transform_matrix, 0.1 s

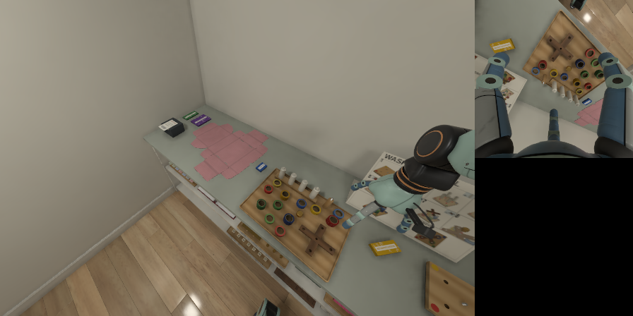R 404 56 325, 0 0 -100, 0 100 0, 142, tips 0 -82 147, 71 41 147, -71 41 147. Base. Head 34 48. Camera 35 256 766, 56 38 -74, 56 -83 0
matrix: -1.000 0.000 0.002 0.404 0.000 1.000 -0.003 0.056 -0.002 -0.003 -1.000 0.325; gripper: 0.142; thumb: 0.000 -0.082 0.147; index: 0.071 0.041 0.147; middle: -0.071 0.041 0.147
base: 0.000 0.000 0.000
head: 0.600 0.832

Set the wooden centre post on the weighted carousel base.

matrix: -1.000 0.000 0.003 0.403 0.000 1.000 -0.001 0.055 -0.003 -0.001 -1.000 0.325
base: 0.003 0.009 0.012
